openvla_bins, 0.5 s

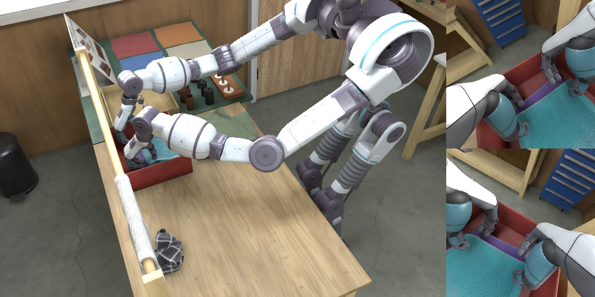R -366 -42 1700, 40 63 66, -82 57 -5, 38, tips 21 29 153, 29 87 154, 5 87 155. L -309 45 1611, 31 48 82, 88 -46 -7, 38, tips 22 -28 153, 30 -87 154, 6 -87 154. Base. Camera 1221, -4 -71 -71

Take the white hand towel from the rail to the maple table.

127 128 127 128 128 128 81 128 128 128 128 128 128 128 128 128 126 128 127 128 128 127 83 128 128 128 128 128 128 128 128 128 128 128 128
